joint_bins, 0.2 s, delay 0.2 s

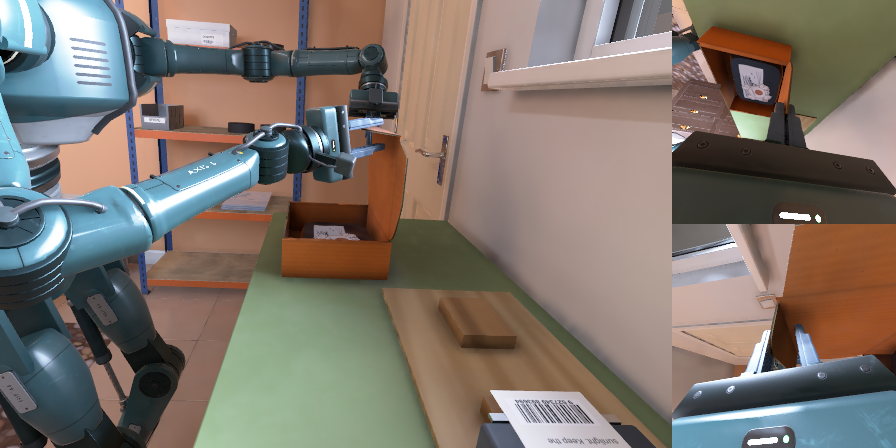R joints 36 36 -50 109 -25 -19 -22, 576 -59 247, 82 55 15, 17 1 -99, 30. L joints 93 31 -89 53 117 -83 -70, 610 178 210, -1 -48 -88, 100 -1 0, 2. Torso joints 445. Base. Camera 464 -734 299, 8 95 -30, 100 -6 7

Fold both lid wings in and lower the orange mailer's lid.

177 145 99 130 216 117 111 70 128 128 128 128 128 128 128 0 128 128 128 128
